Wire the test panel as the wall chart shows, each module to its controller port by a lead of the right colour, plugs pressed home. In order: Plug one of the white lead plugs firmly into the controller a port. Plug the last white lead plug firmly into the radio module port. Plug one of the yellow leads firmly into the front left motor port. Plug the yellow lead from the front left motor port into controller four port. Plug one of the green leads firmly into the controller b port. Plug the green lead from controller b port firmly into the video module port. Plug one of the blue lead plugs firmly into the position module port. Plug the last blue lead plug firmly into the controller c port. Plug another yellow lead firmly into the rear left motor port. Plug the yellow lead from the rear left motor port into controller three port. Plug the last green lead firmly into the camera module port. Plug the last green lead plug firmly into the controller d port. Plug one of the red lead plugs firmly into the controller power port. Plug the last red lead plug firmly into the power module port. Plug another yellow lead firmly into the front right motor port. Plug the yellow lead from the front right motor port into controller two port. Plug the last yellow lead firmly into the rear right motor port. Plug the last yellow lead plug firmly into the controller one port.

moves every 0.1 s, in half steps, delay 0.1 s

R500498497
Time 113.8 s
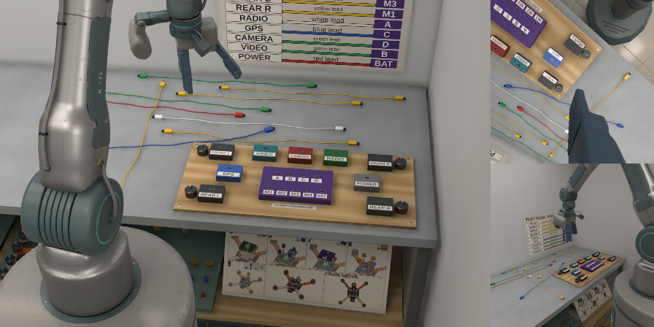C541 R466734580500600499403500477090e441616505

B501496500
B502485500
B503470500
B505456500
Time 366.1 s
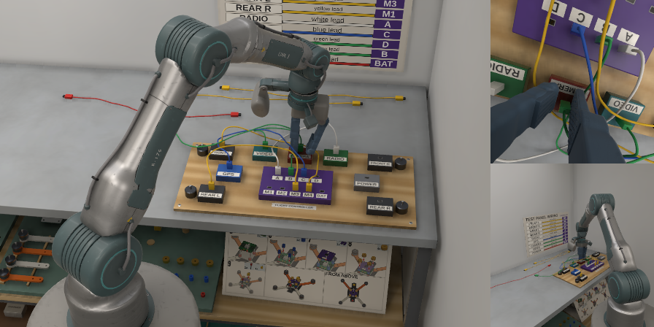C541 R524791594493600498401493510019e471680534

R497454498500502500500
R493438500500512500500
R486430505500526500500
R476438512500540500500
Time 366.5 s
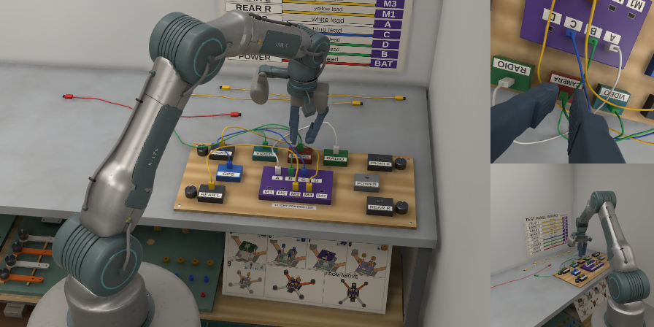C541 R523780594493600498402493517019e469677532

R464452518500548500503
R453466522498550503500
R447474523495550504505
R443482525491550508500
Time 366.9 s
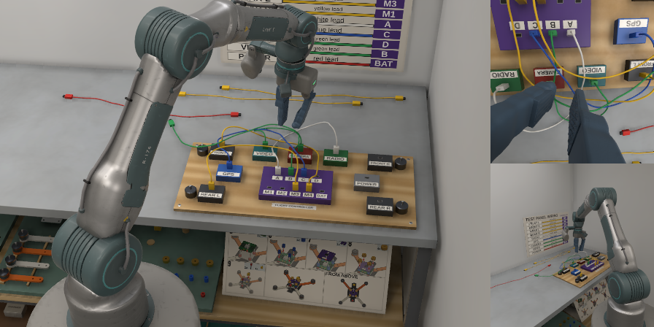C541 R515771598492600500413493550024e464673530

R442484527489550512500
R442488527489550514500
R438492526490548517503
R437494527491548518500
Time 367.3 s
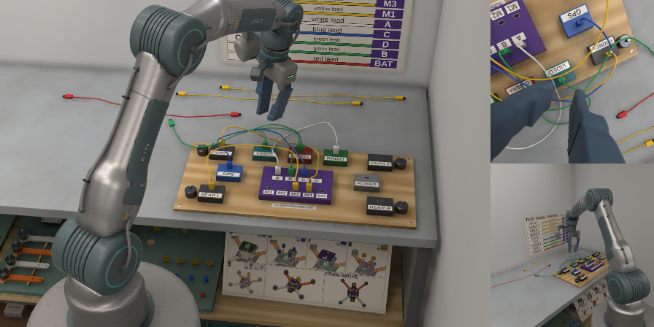C541 R503769604483598496438493578027e461674533

R435496529493548520500
R434498530493548522500
R436498532495548524503
R436502532497546523500
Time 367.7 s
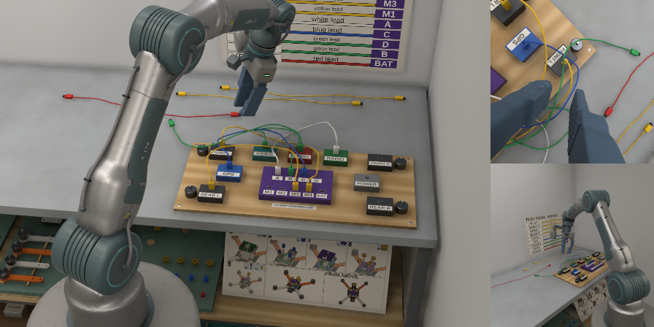C541 R489769611467595499472492596030e460676537

R436502532500546523500
R436504532502548524500
R437506533503548525500
R439510534506546525500
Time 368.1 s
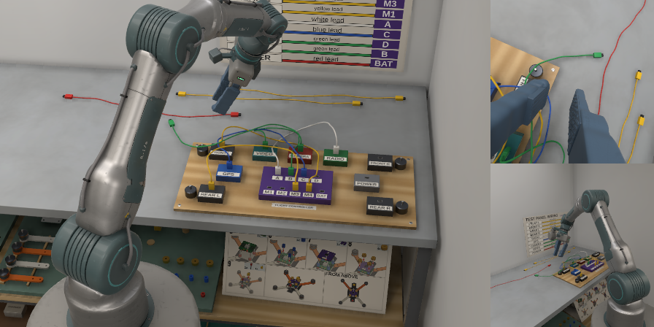C541 R475770619454588512508491599030e459676537

R442512534509546524500
R442512534512546524500
R443514532513546522500
R446518532514544521500
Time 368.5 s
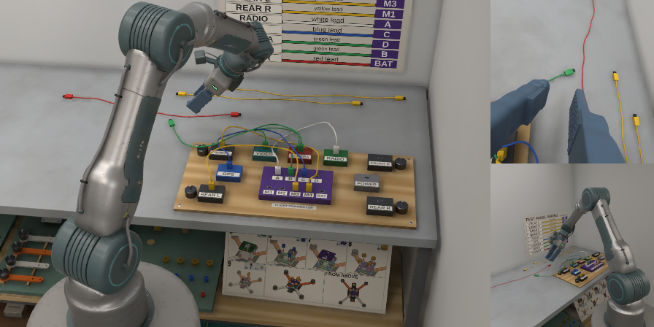C541 R463773627447577535543489590030e456673535

R450520530517544520500
R457522527520542517500
R462524524518540513500
R467526520516536512500
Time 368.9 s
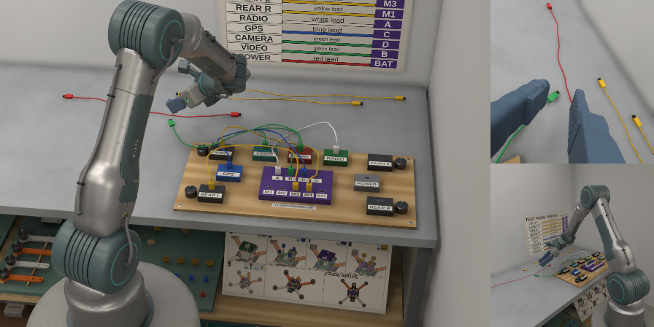C541 R453778634452564560571488570030e452671534

R472528517517534510500
R482534511517532508500
R488536509515530506500
R495536504509520504500
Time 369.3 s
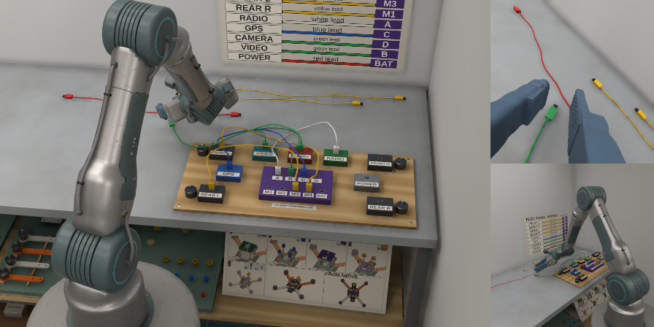C541 R447785637465553577586487549030e449672537

R500530500506510502500
R501518498
R498504499
hold
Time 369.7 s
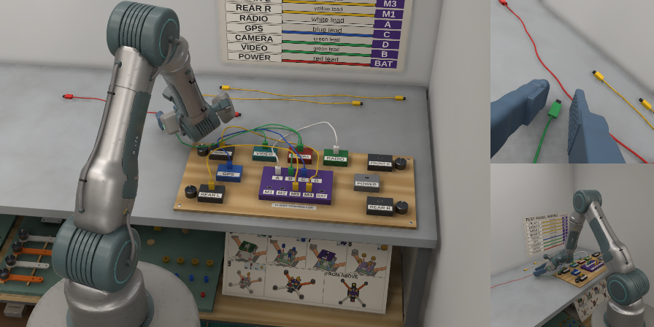C541 R447791638470550581590487542030e449676542

hold
hold
R495500496500500500497
R492502497500500500493
R491504498
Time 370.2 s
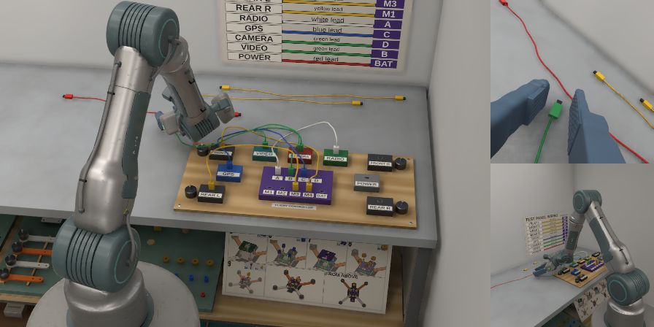C541 R447791638469550581590487542027e449676542

R491504498
R495508496
R498512496
R500512497
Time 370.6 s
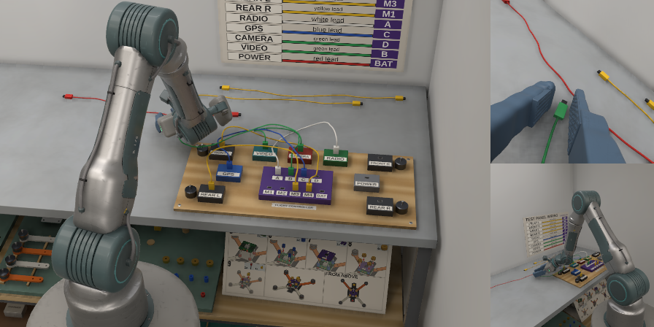C541 R446793638469550581590487542023e449677544

R498510499
hold
R500504500500500500477
hold
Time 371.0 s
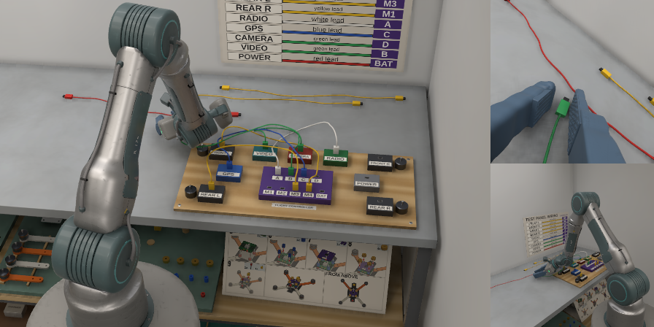C541 R446795637469549581590487542023e449678545

hold
hold
hold
hold
